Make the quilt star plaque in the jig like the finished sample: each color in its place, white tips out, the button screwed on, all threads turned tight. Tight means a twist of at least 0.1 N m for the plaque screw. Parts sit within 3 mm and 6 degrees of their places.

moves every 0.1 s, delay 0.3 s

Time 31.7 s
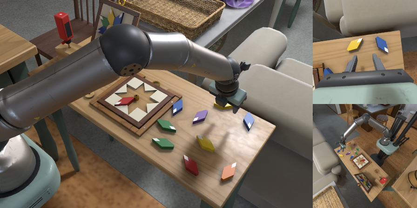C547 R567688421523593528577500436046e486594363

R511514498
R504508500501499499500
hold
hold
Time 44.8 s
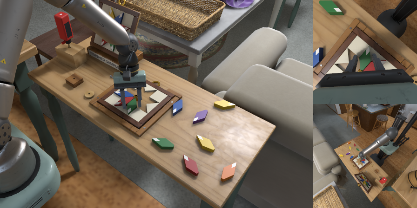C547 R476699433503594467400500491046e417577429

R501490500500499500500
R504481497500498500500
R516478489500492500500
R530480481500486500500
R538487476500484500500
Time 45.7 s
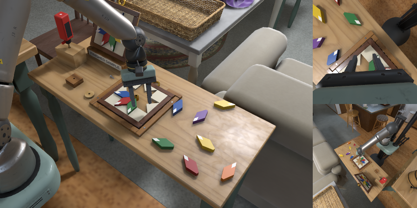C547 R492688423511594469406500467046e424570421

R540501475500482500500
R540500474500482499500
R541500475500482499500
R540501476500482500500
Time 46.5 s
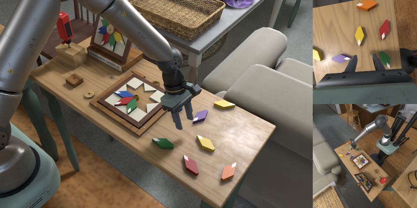C547 R526689401525594478436499423046e450569404

R510516494500495500500
R504509498
hold
R500500500
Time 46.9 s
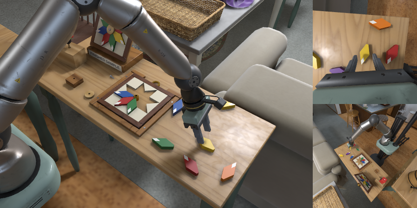C547 R538694393529594483452500412046e460574397

hold
R499501500
R499505500
R500508500
R500509500
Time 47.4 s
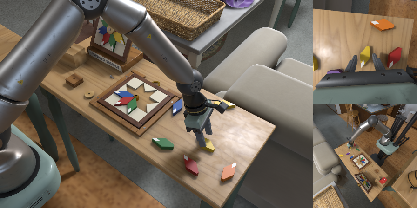C547 R539696393530594484452500412046e460574398

R500508499
R500505499
hold
hold
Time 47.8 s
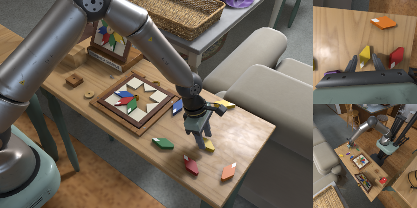C547 R539700393530594483452500412046e462576398

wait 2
R500500500500500500460
R500500500500500500460
R500500500500500500460
R500500500500500500490
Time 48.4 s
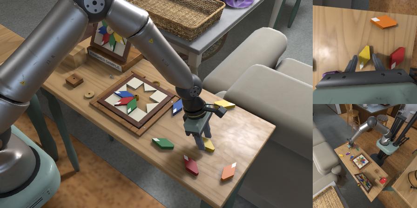C547 R539700393530594484452500412044e462577398

R500495500500500500490
R500485501500499500490
R496478505500492500500
R489475511500480500500
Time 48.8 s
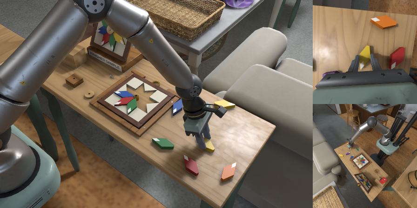C547 R539699393530594484452500412033e462576398

R484478516500471500500
R481486518500468500500
R480493519501467501500
R480496518501466501500
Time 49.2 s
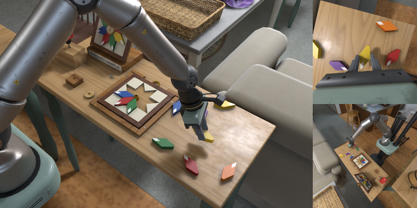C547 R534689397533594492478500402033e456566391

R480497518500465500500
R479499519500466500500
R479500519500466501500
R479500518501466501500
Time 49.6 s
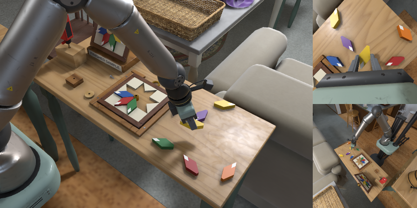C547 R525687406533594510530500405033e456560378

R478500518501466500500
R478500518501466500500
R478501517500466501500e518513466
R478501516500466501500e519516468
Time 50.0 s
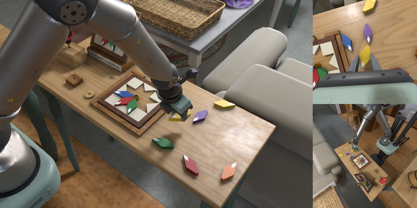C547 R516687414523594525574499433033e460560363

R478500517500466501500
R477500517500466500500
R477501516501466500500
R477501515501466501500
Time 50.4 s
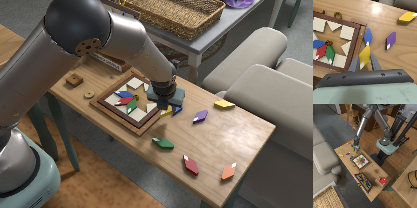C547 R506687422507594533598500480033e468566350

R478501515500466501500
R477502515500466500500
R477505514500467500500
R479508513500469500500
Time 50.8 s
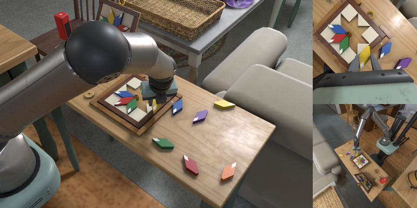C547 R495687430487594531592500539033e475575345

R484510511500475500500
R489512506500484500500
R495510503500492500500
R498505501500497500500
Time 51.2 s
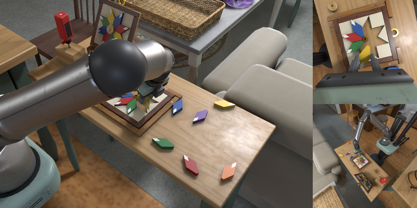C547 R487690435476594523570500572033e482585348

hold
hold
hold
R500502501
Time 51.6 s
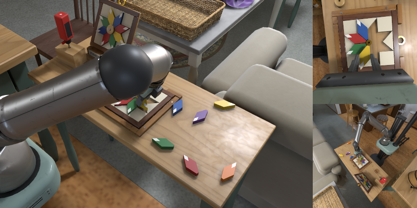C547 R486693435474594522564500577033e483587350

R499504501e503506500
R499505502e503506501
R499505502
R499505502
R499506500
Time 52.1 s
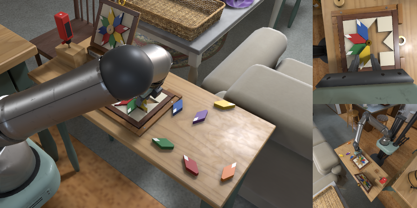C547 R485694436474594522564500577033e484589350

R500506499
R501506499
R501504499
R500502499
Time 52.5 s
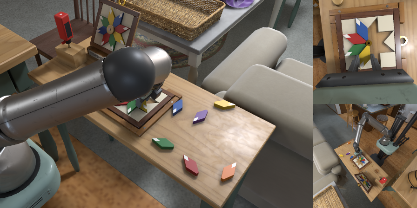C547 R485697436474594522564500577033e484590351

R500501499
hold
hold
R500500500500500500513
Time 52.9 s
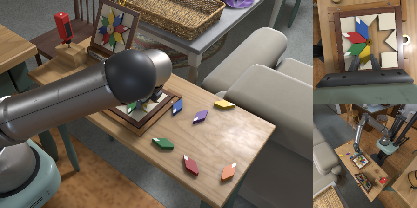C547 R485698436474594522564500577033e485591351

hold
hold
hold
R501495500
R501485499501500499500
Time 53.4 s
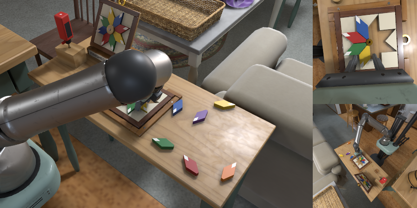C547 R485698436474594522564500577046e485591351

R507479490504502493500
R515479477509506482500
R519484469508507476500e463447485
R518492468500506477500e462451508
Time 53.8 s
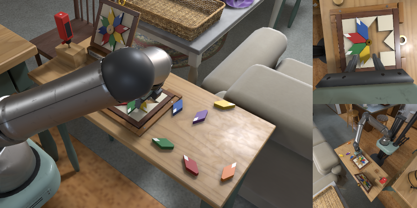C547 R487693434479595525565495576046e482585347

R518499469494506478500e459454535
R518500464487506480500
R519500455478507484500
R521504452472509491500
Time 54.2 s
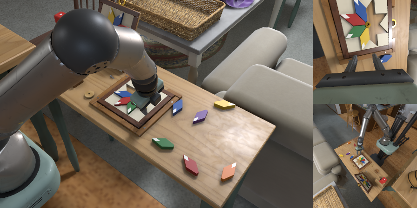C547 R495689420516595527565470569046e465563351

R518510453470509500500
R510515464477506506500
R504518480487503506500
R501514491494502503500
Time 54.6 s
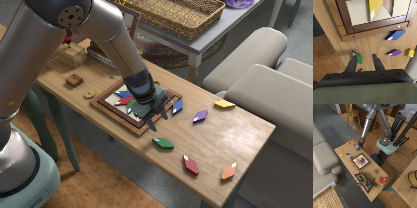C547 R503691399529595488570487570046e460560363

hold
hold
hold
R501501500500500501500
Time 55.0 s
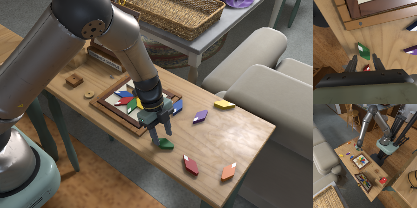C547 R504696394523594476573500569046e466565365

R500505500
R500509500
R500509501
R500508501
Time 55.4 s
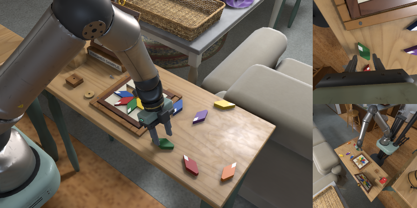C547 R504697394522595476573500569046e466565365

R500505500
hold
hold
hold
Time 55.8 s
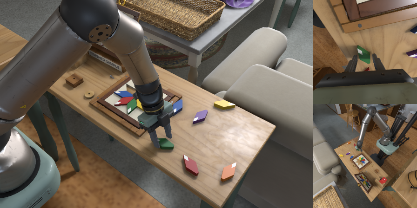C547 R504700394522595476573500569046e468568366

hold
R500500500500500500460
R500500500500500500460
R500500500500500500460
R500500500500500500490
R500498500500500500490
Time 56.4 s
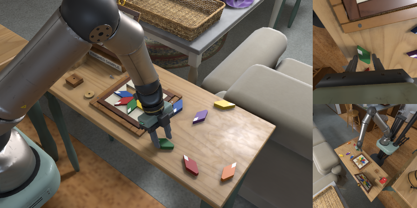C547 R504700394522595476573500569033e468568366

R499489501500501500490
R498480504
R492474516500505500500
R486473530501509500500
R481481541501512501500e494498515
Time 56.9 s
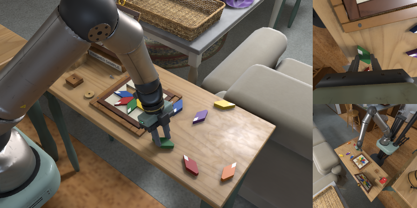C547 R504697394522595476573500568033e466565365

R478492546501514501500e501507522
R476498548500515501500e503511529
R475499549500515500500e502513532
R477500549500515500500
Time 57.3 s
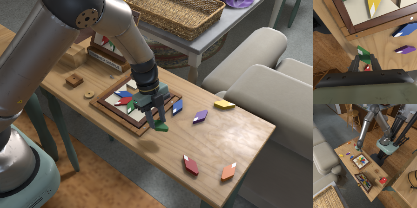C547 R497687409518595474583500556033e462563372

R477500549500514500500
R476500549500514500500
R476502548500514500500
R479505544499514500500
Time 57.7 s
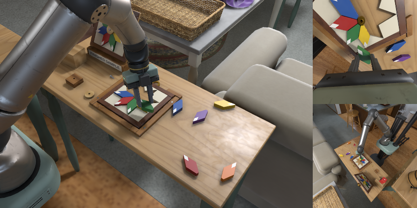C547 R487687431511595471593500536033e463570387

R482509538499512500500
R487513526500508500500e500519521
R493514514500504500500e502515512
R498508506e502508505
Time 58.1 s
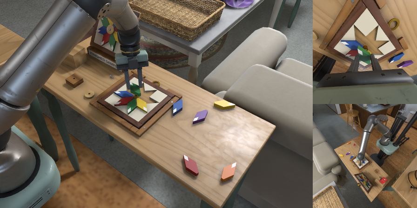C547 R477688452504595468599500515033e461578402

hold
hold
hold
R500503500
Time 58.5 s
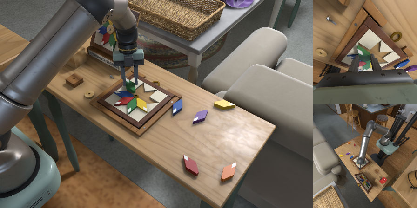C547 R474693458503594467600501509033e462583405

R500505500
R501506499
R501505497
R501505498
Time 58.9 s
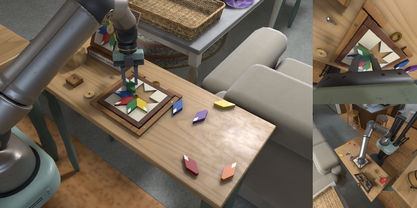C547 R474694457503594467600501509033e462583406

R500505500
R500506501
R500506501
R500504501
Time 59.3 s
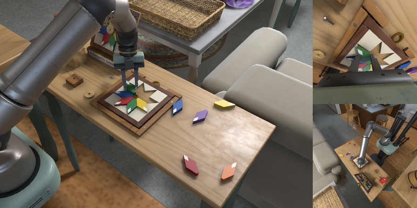C547 R474696457503594467600501509033e462584406

R499502501
hold
hold
hold
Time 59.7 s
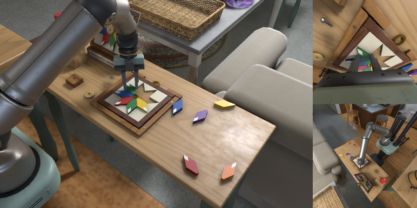C547 R474698457502594467600501509033e463586407

R500500500500500499513
hold
hold
hold
R500495500
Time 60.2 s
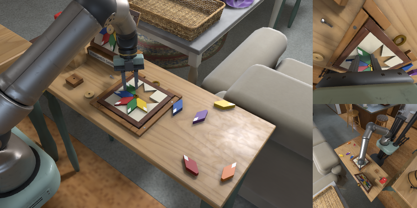C547 R474698457503594467600500509046e462585407

R501486499
R506480491501497501500
R514478477501494501500
R521482466501491500500
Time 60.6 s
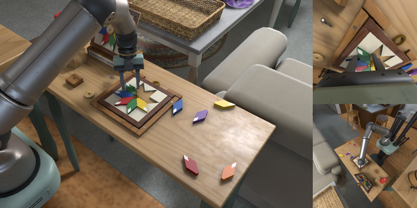C547 R474695457503594467600500509046e462584406

R524491460501489500500e507481467
R525497458501489501500
R527499456500488500500
R527500456500488500500
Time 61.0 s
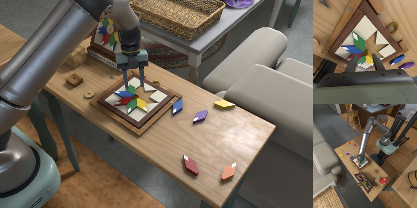C547 R481688446507595469598500520046e463574393

R526501457500488500500
R527501456500488500500
R526500457500488500500e503492468
R527500456500488500500e503493468
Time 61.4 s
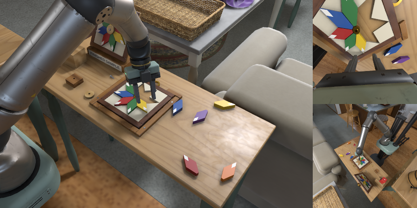C547 R494688424512595472592500540046e465568380

R527500456500489499500e501493471
R526500457500489499500e500494472
R526500456499488500500e500496472
R526501457499488499500e500497474
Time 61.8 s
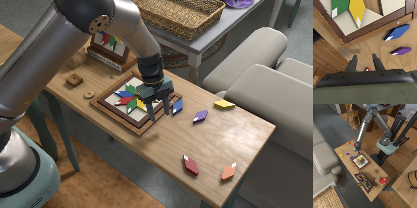C547 R504688406516595475584500555046e465565366

R525502458499489499500
R524505460499489499500
R522510464499490499500
R516514474499493499500
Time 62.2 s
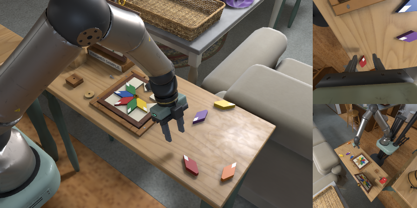C547 R516689387522595477572500569046e466564354

R509516486500496499500
R504512495
R501505498
hold
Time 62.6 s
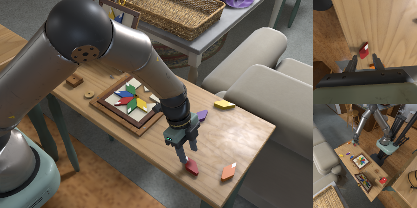C547 R524695373526594480562500578046e468567349

hold
hold
R500505500
R500509501
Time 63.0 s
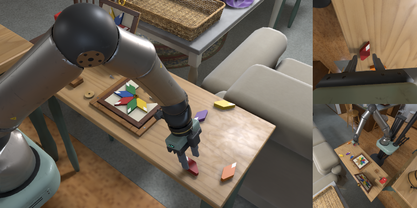C547 R524696372526594480562500578046e469567349

R500510501
R500508500
hold
R500501500
